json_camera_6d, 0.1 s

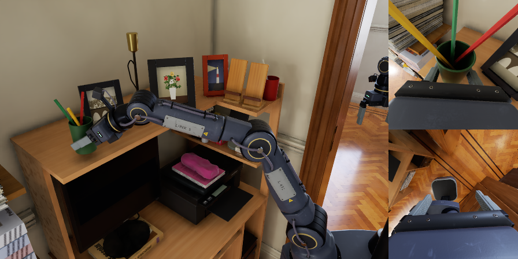R 713 -36 1167, 0 88 47, 100 -5 7, 110. L -318 28 841, -83 39 40, 20 -47 86, 61. Camera 1034, -1 -88 -48
{"right": {"position": [0.713, -0.036, 1.167], "rotation": [-0.086, -0.473, 0.877, 0.996, -0.045, 0.073], "gripper": 0.110}, "left": {"position": [-0.318, 0.028, 0.841], "rotation": [-0.522, -0.795, -0.308, 0.201, -0.466, 0.862], "gripper": 0.061}}

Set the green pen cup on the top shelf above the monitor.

{"right": {"position": [0.712, -0.036, 1.168], "rotation": [-0.086, -0.473, 0.877, 0.996, -0.045, 0.074], "gripper": 0.110}, "left": {"position": [-0.343, 0.035, 0.851], "rotation": [-0.518, -0.797, -0.310, 0.200, -0.466, 0.862], "gripper": 0.050}}
